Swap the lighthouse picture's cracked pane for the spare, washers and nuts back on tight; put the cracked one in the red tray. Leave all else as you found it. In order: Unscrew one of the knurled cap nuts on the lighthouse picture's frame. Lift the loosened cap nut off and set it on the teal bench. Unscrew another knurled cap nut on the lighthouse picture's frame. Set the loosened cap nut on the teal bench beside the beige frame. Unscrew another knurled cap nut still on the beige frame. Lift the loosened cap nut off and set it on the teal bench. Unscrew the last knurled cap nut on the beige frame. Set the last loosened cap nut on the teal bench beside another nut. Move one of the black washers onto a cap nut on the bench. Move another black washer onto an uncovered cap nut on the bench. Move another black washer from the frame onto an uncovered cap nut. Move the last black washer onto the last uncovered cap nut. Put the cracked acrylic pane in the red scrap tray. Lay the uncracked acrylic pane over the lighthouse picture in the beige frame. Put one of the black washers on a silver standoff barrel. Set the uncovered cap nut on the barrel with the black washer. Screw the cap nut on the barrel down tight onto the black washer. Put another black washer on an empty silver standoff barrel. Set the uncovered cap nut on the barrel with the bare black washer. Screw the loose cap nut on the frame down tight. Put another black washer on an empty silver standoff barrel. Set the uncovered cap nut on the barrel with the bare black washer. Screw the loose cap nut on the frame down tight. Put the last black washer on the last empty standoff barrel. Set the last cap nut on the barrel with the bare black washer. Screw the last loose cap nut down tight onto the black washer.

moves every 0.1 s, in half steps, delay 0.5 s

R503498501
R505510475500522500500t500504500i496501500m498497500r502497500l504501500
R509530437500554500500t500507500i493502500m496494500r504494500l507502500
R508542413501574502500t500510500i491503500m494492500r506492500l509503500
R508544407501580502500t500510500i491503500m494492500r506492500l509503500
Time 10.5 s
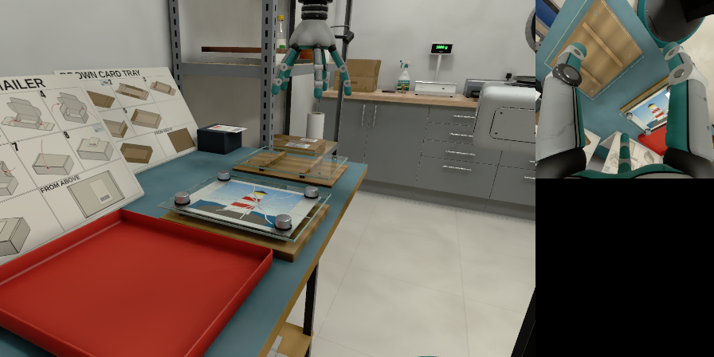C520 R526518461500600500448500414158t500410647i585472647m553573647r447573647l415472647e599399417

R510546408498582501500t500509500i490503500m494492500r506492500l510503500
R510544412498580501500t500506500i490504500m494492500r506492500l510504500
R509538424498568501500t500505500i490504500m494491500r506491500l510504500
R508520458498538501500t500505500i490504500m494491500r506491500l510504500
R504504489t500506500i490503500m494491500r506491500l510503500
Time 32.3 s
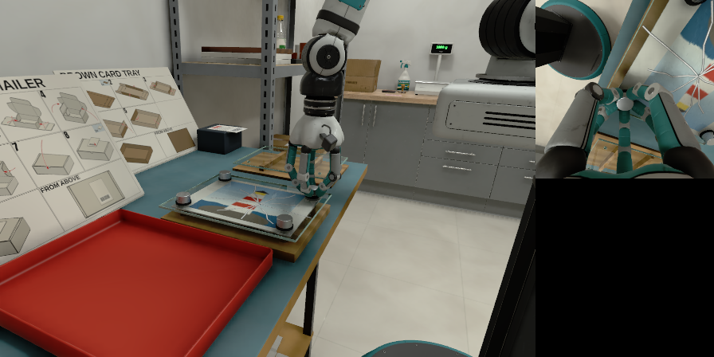C520 R525562412500600500429500571021t500482646i517494645m510515646r489515646l483494646e569408415

R502496499500396500500
R502496499500398500500
R503496501498398501500
R503496501498396501500
R503496501500396500500m495488493
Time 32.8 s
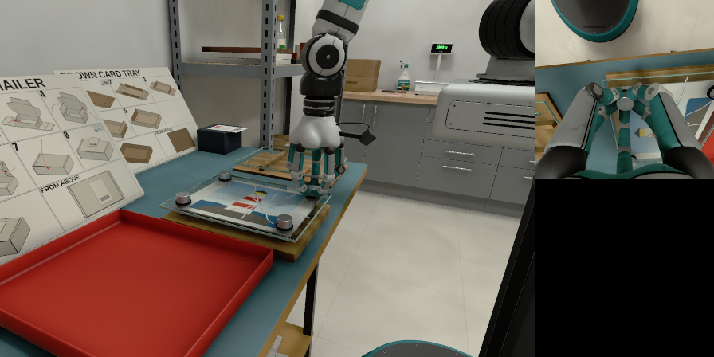C520 R524562412500600500402500480021t500482646i517494646m510515646r489515646l483494646e569408415

R503496501500396500500
R503496501500396500500
R503494501500396500500
R503494501500396500500
R503496501500396500500
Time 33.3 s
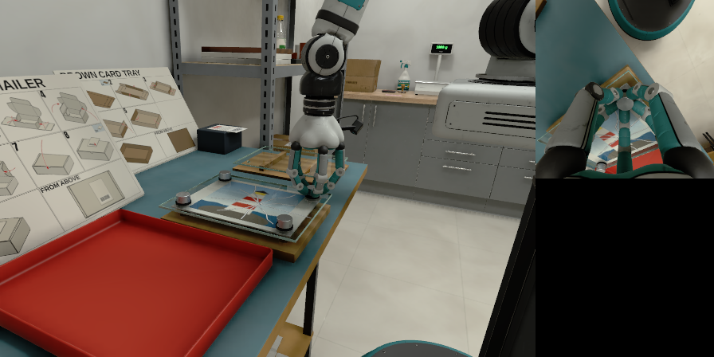C520 R524562412500600500462500408021t500482646i517494646m511515646r489515646l483494646e569408415

R503496501500396500500
R503494501498396501500
R503496501498404501500t500507496i491503495m495491495r506492495l509504495
R503496501501442502500t500503499i497501499m498497499r502497499l503501499
Rt500499500i501500500m500501500r500501500l499500500
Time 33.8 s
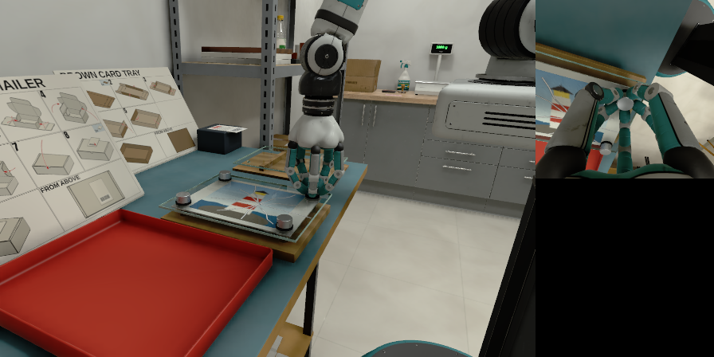C520 R524562412501600500556500417021t500482646i517494646m511515646r489515646l483495646e569408415

Rm501500500
R503496501500510500500t500499499m501500499r500501499
R503498501500546500500i501499499m501500499l499500499
R503498501500582500500t500497500i503499500m502502500r498502500l498499500
R503498501500600500500i504499500m502503500r497503500l497498500
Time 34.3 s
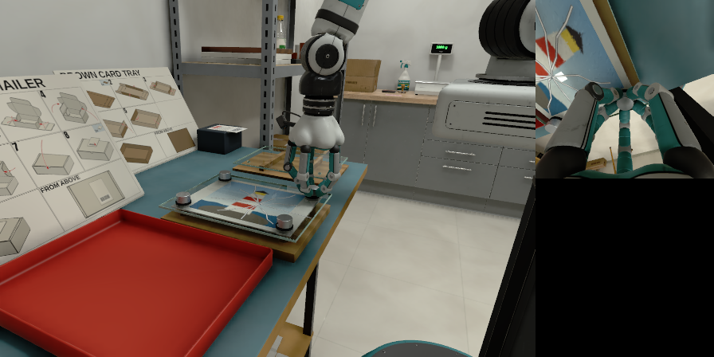C520 R524562411500600500597500478022t500481646i518494646m511516646r489515646l483494646e570408415

R503498501500604500500t500497500i503499500r498502500l497499500
R503498501500604500500t500498500r499502500l497499500
R503498501500602500500t500498501i501500501
R503498501500602500500t500498501i501500501m500501501r499501501l498499501
R503498501500604500500i501500501
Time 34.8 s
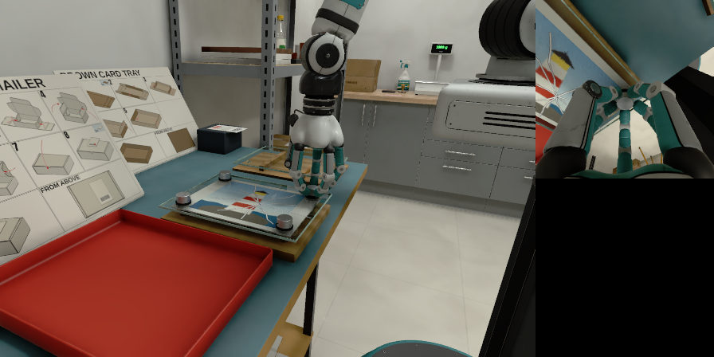C520 R524562412500600500579500439028t500479646i521493646m513518646r487518646l480494646e570408415

R503498501500604500500
R503498501500602500500
R503498501500602500500
R503498501500604500500
R503498501500604500500
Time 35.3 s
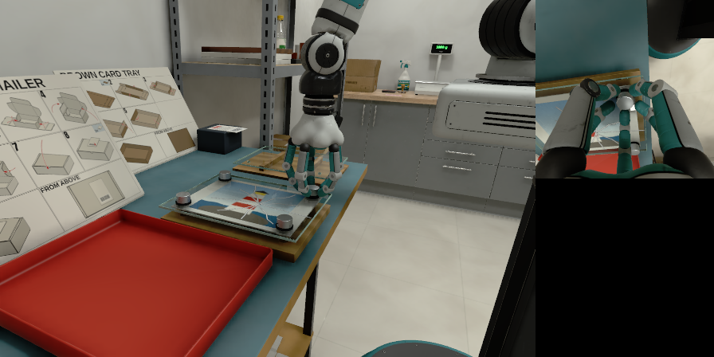C520 R524562412500600500494500400034t500475647i524492647m515520646r485520646l477492646e570408415

R503498501500602500500
R503498501501602502500
R503500501501604502500
R502500499500604500500
R502498499500602500500
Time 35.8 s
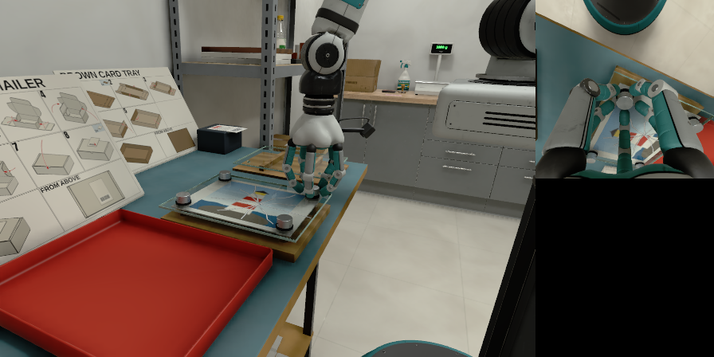C520 R524562412500600500413500450035t500475647i524492647m515520647r485520647l476492647e570408415

R503498501500602500500
R503498501498604501500
R503498501498604501500
R503498501500602500500
R503498501500602500500
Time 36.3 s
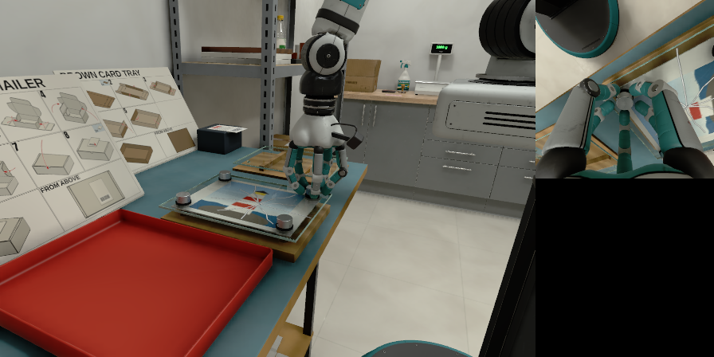C520 R524562411500600500410500544035t500475647i524492647m515520647r485520647l476492647e570408415

R502498499500604500500
R503498501500604500500
R503498501500602500500
R503498501500602500500
R501498502500604500500
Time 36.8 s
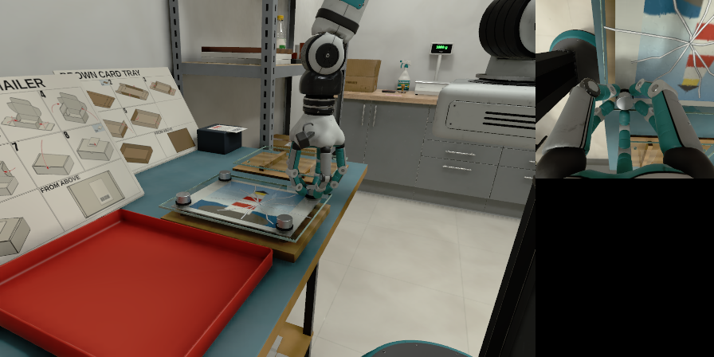C520 R524562411500600500486500599035t500475647i524492647m515520647r485520647l476492647e570408415

R501498502503584501500t500503500i497501500m498497500r502497500l503501500
R503498501502540499500t500505500i495502500m497495500r503496500l505502500
R502498499500510500500t500505500i495502500m497495500r503496500l505502500
Rt500501499i498501499m499498499r501499499l502501499
Rt500504498i494502497m496495497r504495497l506502497
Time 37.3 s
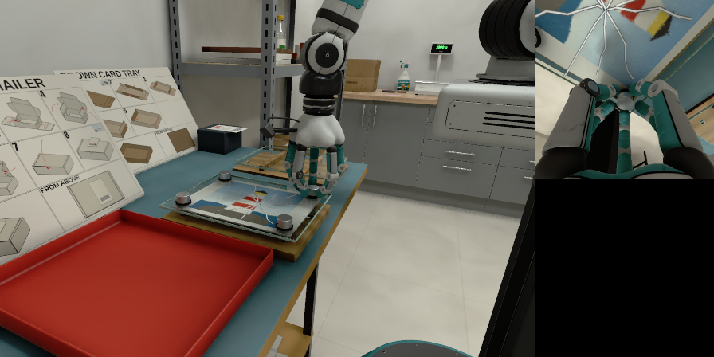C520 R524562411500600500574500567035t500475647i524492647m515520647r485520647l476492647e570408415

R503498501t500507496i490503494m493491494r507491494l510503494
Rt500510495i486505492m491487491r510487492l514505492
R503498501500480500500m491488492
R503496501500438500500
R502496499498408501500r508489493
R502496499498398501500
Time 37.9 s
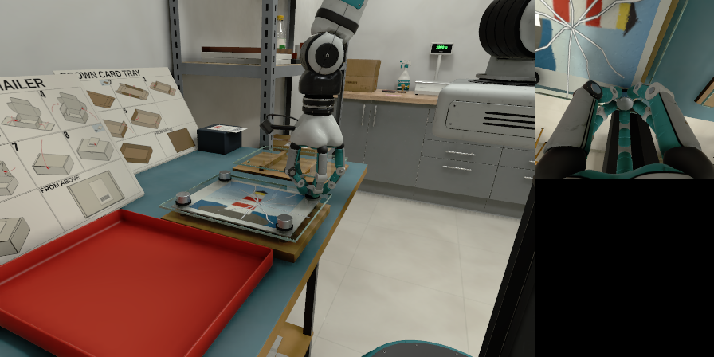C520 R524562411500600500590499543024t500481645i518494646m512516646r488516646l482494646e570408415

R503496501500396500500
R503496501501396502500
R503496501500396500500
R503496501500396500500
R503496501500396500500
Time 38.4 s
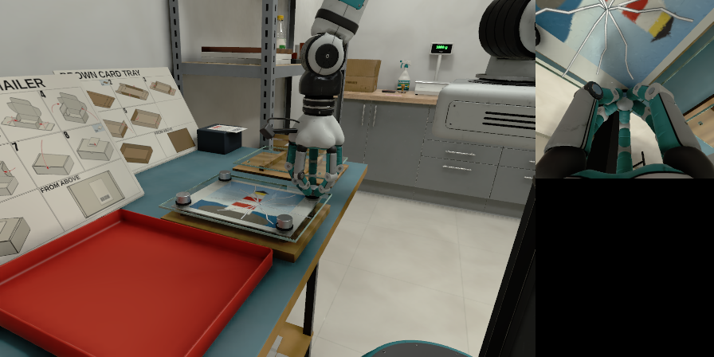C520 R524562411500600500558500581021t500482645i517495645m511515646r489515646l483494645e570408415

R503496501500396500500
R503496501500396500500
R503496501498396501500
R503496501498396501500i488503494m493488493r509489493l512506493
R501496502500398500500
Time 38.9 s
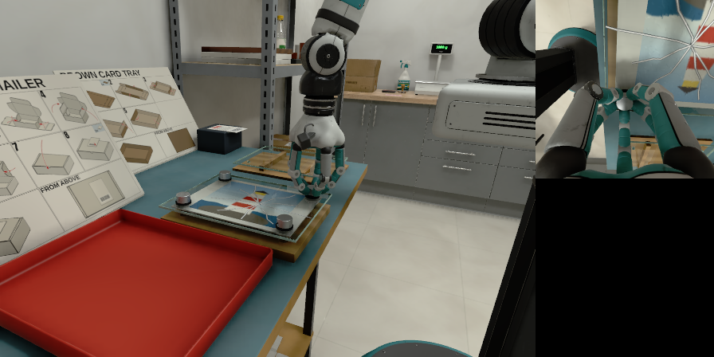C520 R524562411500600500464500593021t500482645i517495645m511515646r488515646l483494645e570408415

R501496502500398500500
R503496501500396500500
R503496501500396500500
R503496501500396500500
R501496502500396500500
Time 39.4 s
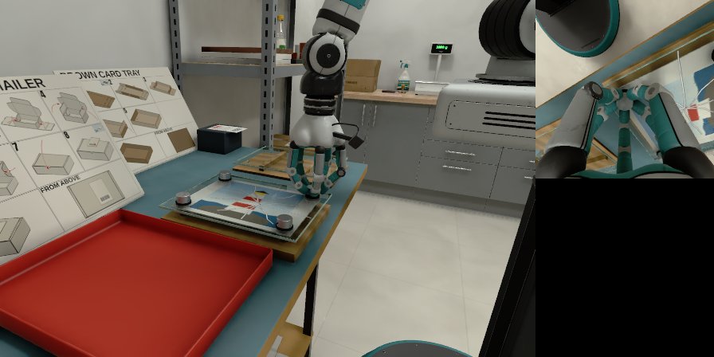C520 R524562411500600500402500522021t500482645i517494645m511515646r489515646l483494645e570408415

R501496502500396500500
R503496501500396500500i487505493m491490493r507489493l512505493
R503496501500396500500
R503496501500396500500
R500496500498396501500
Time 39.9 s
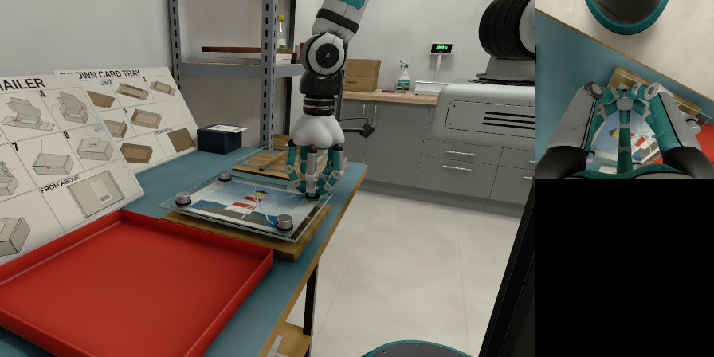C520 R524562412500600500427500431021t500482645i517494645m512514646r489515645l483494645e570408415

R500496500498398501500
R501496502501398502500
R502496499501396502500
R502496499500396500500
R501496502500400500500t500507497i489503494m493490494r507491494l510504495
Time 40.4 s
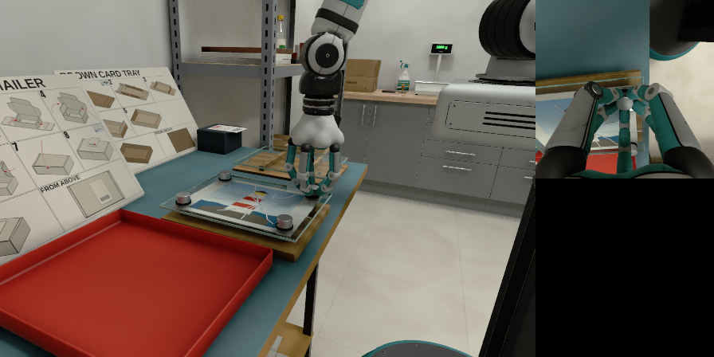C520 R524562412501600500517500402021t500482645i517494645m511515646r489515645l483494645e570408415

R503496501500432500500t500503499i495501498m497496498r503496498l504502498
Rt500499500i501500500m501500500r500499500l500500499
Rr499500500l499500500
R503498501500504500500t500499500i501500500m500500499r500500499
R503498501500538500500m500501499r500501499
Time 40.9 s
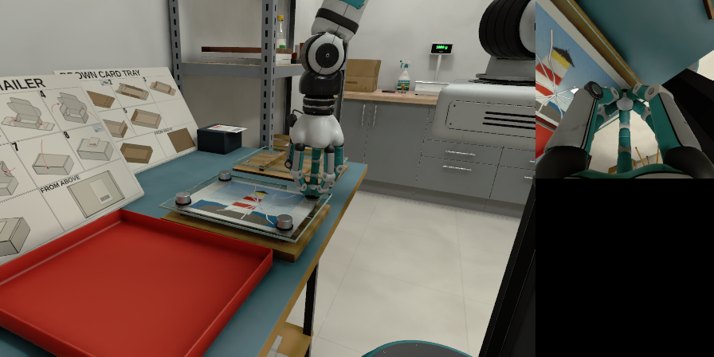C520 R524562412500600500591500459021t500482645i517494645m511515646r489515646l483494645e570408415

R503498501500578500500t500498500i502499500m501502500r499502500l498499500
R503498501500598500500t500497500i503499500m501502500r498502500
R503498501500604500500
R503498501501604502500t500498500i503499500m502502500r499502500l498499500
R503498501501604502500t500498500l497500500
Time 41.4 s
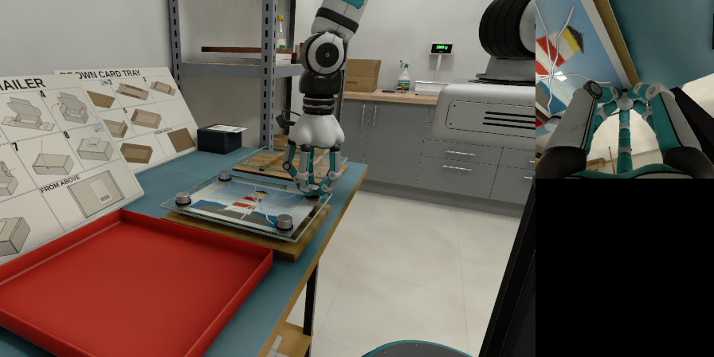C520 R524561412501600500597500474025t500480645i519494646m512516646r488517646l481494646e570408415

R503498501500604500500t500498501r499502501l497500501
R503498501500604500500t500498501i501500501m501501501
R503498501500604500500
R503498501500604500500
R503498501500604500500
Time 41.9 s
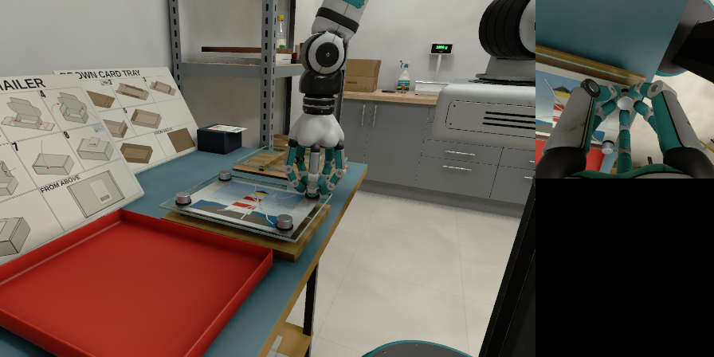C520 R524561412500600500536500407031t500477645i522493646m514519646r486519646l479493646e570408415

R503498501500602500500
R503498501500602500500
R503498501500604500500
R502500499501604502500
R502500499501604502500
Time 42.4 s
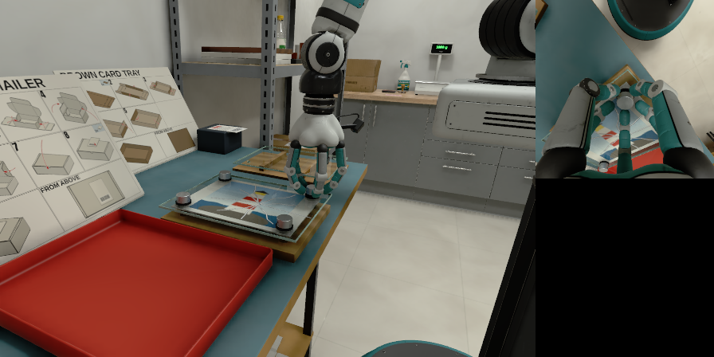C520 R524561412500600500442500418035t500475646i524493647m515520647r485520647l476493647e570408415

R504498500498604501500
R503498501498604501500
R503498501500604500500
R503498501500604500500
R503498501500604500500
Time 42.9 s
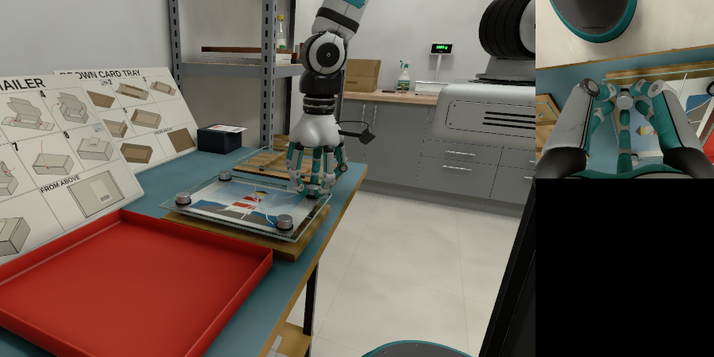C520 R524561411500600501400500503035t500475646i524493647m515520647r485520647l476493647e570408415

R503498501500604500500
R502498499500602500500
R502498499500602500500
R503498501501604502500
R501498502501604502500
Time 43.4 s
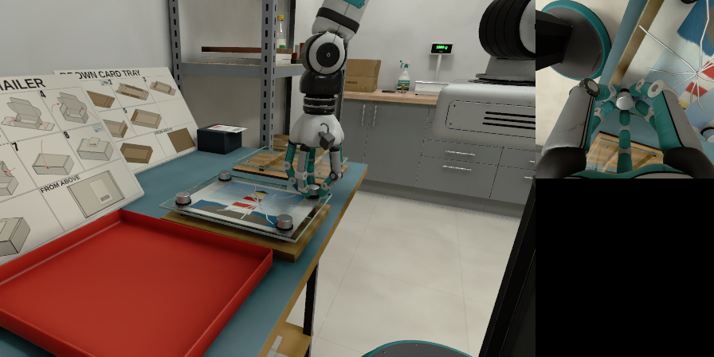C520 R524561411500600500447500585035t500475646i524493647m515520647r485520647l476493647e570408415

R503498501500584500500t500503500i496501500m497497500r502497500l503501500
R503498501500542500500t500504500i495502500m496495500r503496500l505501500
Rt500505500i494502500r503496500
Rt500504501m497496500r503496500l505501500
Rt500502499i495501498m497496498r502496498l504501498
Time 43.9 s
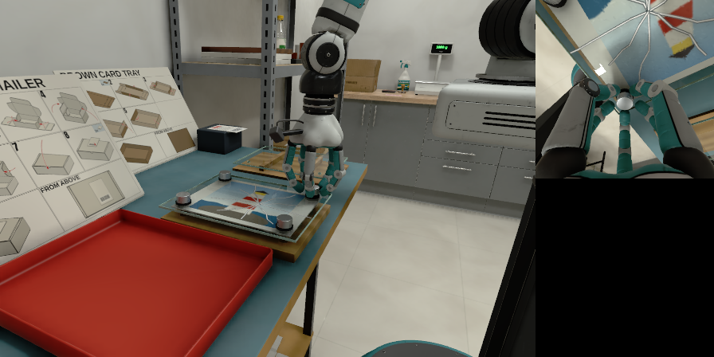C520 R524561411500600500541500591035t500475646i524493647m515520647r485520647l476493647e570408415

Rt500504497i491503495m494492495r505493496l508503496
Rt500507495i488504492m492489492r507490493l511504493
R503498501500480500500i489504493m493490493r507491494l510504494
R503496501500438500500t500505497i490504494m493491494
R502496499500408500500t500505498i490503495
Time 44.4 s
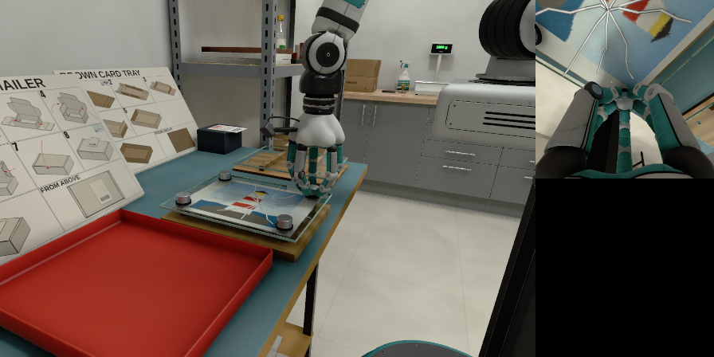C520 R524561411500600500565500576024t500480647i519494647m512516648r488517647l481494647e570408415

R503496501498398501500l510505494
R503496501498396501500l510505495
R503496501500396500500
R503496501500396500500
R503496501500396500500
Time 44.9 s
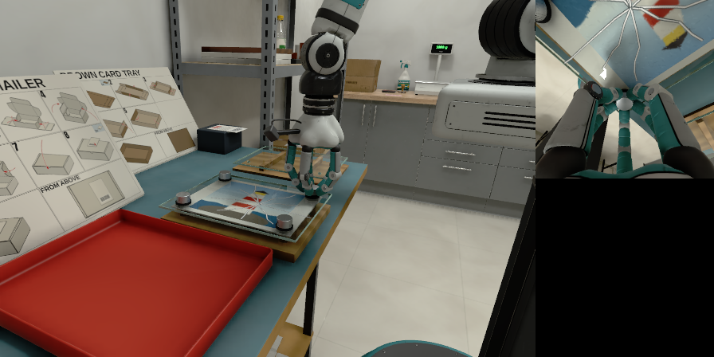C520 R524562412500600501539499592021t500481645i517495646m510515646r488515646l482493646e570408415

R503496501500396500500
R503496501500394500500
R503496501500396500500
R503496501500396500500
R503496501500396500500
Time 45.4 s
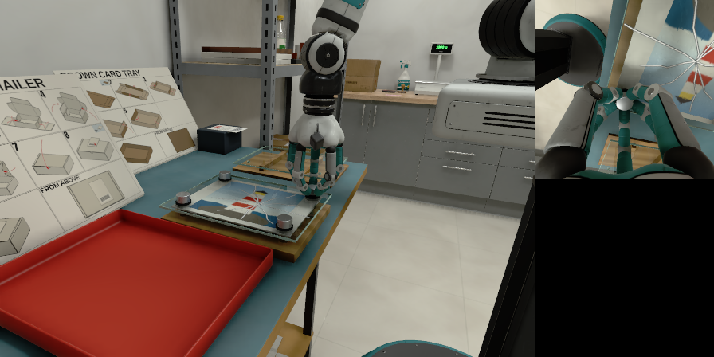C520 R524562411500600500445500584021t500481645i517495646m510515646r488515646l482493646e570408415

R503496501500396500500
R501496502500396500500
R501496502500396500500i489502494m495491494l509506494
R501496502498396501500
R501496502498396501500
